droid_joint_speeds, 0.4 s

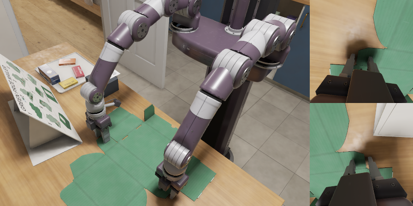R joints 1 74 19 44 7 42 -5, 577 -177 834, 0 8 -100, -1 -100 -8, 40. L joints -1 77 12 51 7 41 -5, 577 165 834, 0 -8 -100, 0 -100 8, 40. Torso joints 812. Base. Camera 930 385 1617, -56 -47 -68, -66 75 3

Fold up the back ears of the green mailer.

[-0.03, -0.01, 0.00, 0.01, 0.00, 0.00, 0.03, 0.57, -0.03, -0.02, 0.01, 0.02, 0.00, -0.01, 0.03, 0.57, 0.000, 0.000, 0.000, 0.000]
